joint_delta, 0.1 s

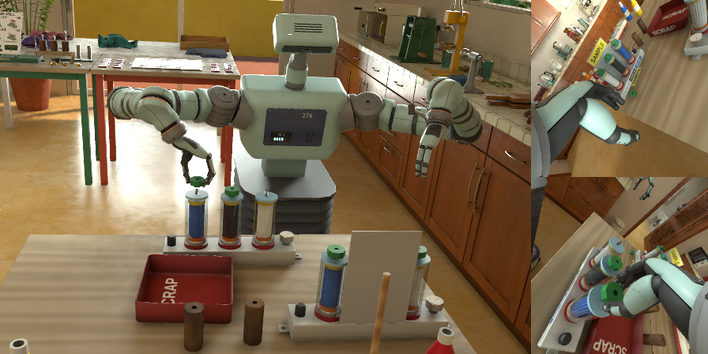R joints 74 87 -44 94 151 -91 -20, 514 -306 1012, 0 0 -100, 29 96 0, 26, tips 13 18 104, 20 58 105, 5 56 105. L joints 66 76 -20 112 118 -102 50, 517 256 1052, 0 1 -100, -87 50 0, 48, tips 13 -9 105, 20 -69 105, 5 -70 105. Torso joints 173. Base. Camera 1754 -337 1518, -92 14 -37, 13 99 7

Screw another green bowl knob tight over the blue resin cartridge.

R502493498491498497499485t502525493i499488497m500488496 L500500500500500500500499t500500500i500500500m500500500 B500500500
